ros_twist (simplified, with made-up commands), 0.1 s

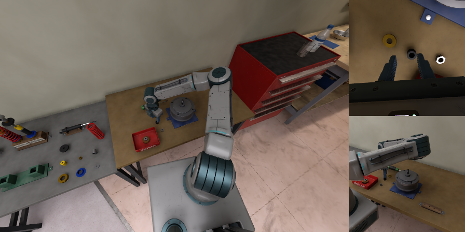R 508 148 44, 0 0 -100, -80 -60 0, 41. Base. Head -12 55. Camera -7 134 799, 55 -12 -82, -22 -98 0

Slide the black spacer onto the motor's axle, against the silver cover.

twist: {linear: {x: -0.021, y: -0.001, z: -0.076}, angular: {x: 0.01, y: 0.02, z: 0.13}}
gripper: {position: 0.041}
cmd_vel: {linear: {x: 0.000, y: 0.000}, angular: {z: 0.00}}
head: {pan: 0.00, tilt: 0.00}
